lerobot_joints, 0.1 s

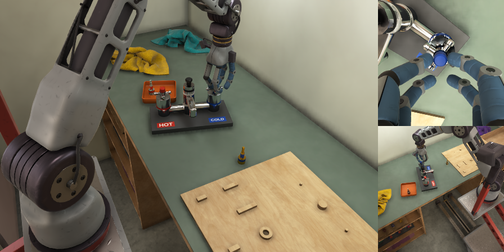R joints -27 37 88 0 55 8, 837 280 128, -1 0 -100, 94 33 -1, 18, tips 18 -18 147, 18 16 147, -18 16 147, -18 -16 147. Torso joints 393. Base. Camera 348 -484 690, 34 69 -64, 90 -44 -1
{"j1.pos": -27.0, "j2.pos": 37.3, "j3.pos": 88.4, "j4.pos": 0.1, "j5.pos": 54.9, "j6.pos": 7.7, "grip.pos": 14, "thumb_x.pos": 18.3, "thumb_y.pos": -17.9, "thumb_z.pos": 146.8, "index_x.pos": 18.4, "index_y.pos": 16.3, "index_z.pos": 147.0, "middle_x.pos": -18.4, "middle_y.pos": 16.1, "middle_z.pos": 146.8, "ring_x.pos": -18.4, "ring_y.pos": -15.6, "ring_z.pos": 146.9, "t1.pos": 392.6, "forward.pos": 0.0, "left.pos": 0.0, "turn_left.pos": 0.0}

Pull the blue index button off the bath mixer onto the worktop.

{"j1.pos": -27.0, "j2.pos": 37.3, "j3.pos": 88.5, "j4.pos": 0.1, "j5.pos": 54.7, "j6.pos": 7.7, "grip.pos": 0, "thumb_x.pos": 18.3, "thumb_y.pos": -0.5, "thumb_z.pos": 139.3, "index_x.pos": 18.4, "index_y.pos": -7.5, "index_z.pos": 134.9, "middle_x.pos": -18.4, "middle_y.pos": -7.2, "middle_z.pos": 135.3, "ring_x.pos": -18.4, "ring_y.pos": 7.8, "ring_z.pos": 134.8, "t1.pos": 392.6, "forward.pos": 0.1, "left.pos": 0.1, "turn_left.pos": 0.0}
